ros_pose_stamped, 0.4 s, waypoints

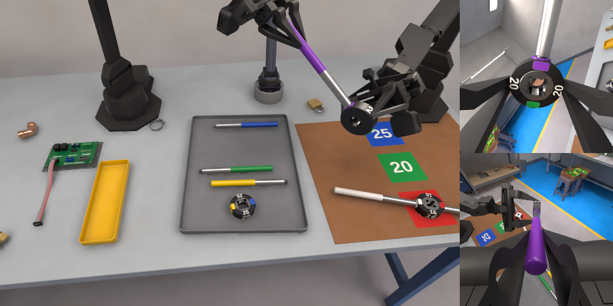R 339 -10 379, 52 61 -60, 80 -60 8, 15. L 432 105 274, 75 -66 1, -45 -51 -73, 59. Camera 839 -132 647, -67 -1 -75, 2 100 -2
right_pose: {position: {x: 0.3387, y: -0.0103, z: 0.3792}, orientation: {x: -0.792, y: -0.416, z: -0.414, w: 0.169}}
right_gripper: {position: 0.0154}
left_pose: {position: {x: 0.4321, y: 0.1051, z: 0.2743}, orientation: {x: -0.505, y: 0.492, z: -0.709, w: 0.032}}
left_gripper: {position: 0.0594}

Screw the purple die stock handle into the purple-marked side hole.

right_pose: {position: {x: 0.3372, y: -0.0085, z: 0.3799}, orientation: {x: -0.889, y: -0.088, z: -0.317, w: 0.318}}
right_gripper: {position: 0.0054}
left_pose: {position: {x: 0.4319, y: 0.1049, z: 0.2743}, orientation: {x: -0.505, y: 0.492, z: -0.709, w: 0.032}}
left_gripper: {position: 0.0494}
